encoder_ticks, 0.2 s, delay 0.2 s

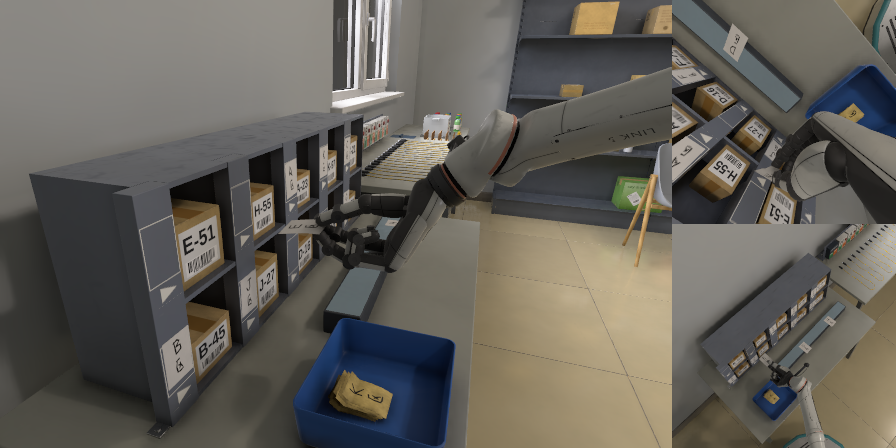R joints 23 -2 114 40 44 93, 691 -116 239, 95 30 -7, -5 -5 -100, 0, tips 21 54 177, 33 73 178, 9 77 178, -14 57 91, -30 56 82. Torso joints 328. Base. Camera 357 410 485, 48 -80 -36, -85 -52 1
2311,2025,3349,2503,2545,3111,0,21,54,177,33,73,178,9,77,178,-14,57,91,-30,56,82,328,0,0,2048

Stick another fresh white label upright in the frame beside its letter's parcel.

2181,1945,3423,2607,2413,3170,0,21,54,177,33,73,178,9,77,178,-14,57,92,-30,56,83,328,0,0,2048
